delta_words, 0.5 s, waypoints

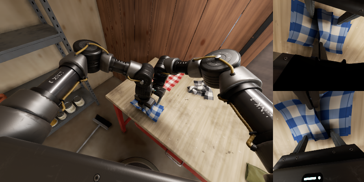R 112 601 413, -15 97 -18, -79 -1 61, 76. L 54 580 348, 9 99 11, 79 0 -61, 2. Base. Camera 1446, 0 77 64, 100 0 0

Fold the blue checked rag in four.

R left 1 down 5 near 1 tipaway 0 close 14 L down 3 tipaway 0 close 2 B500500500
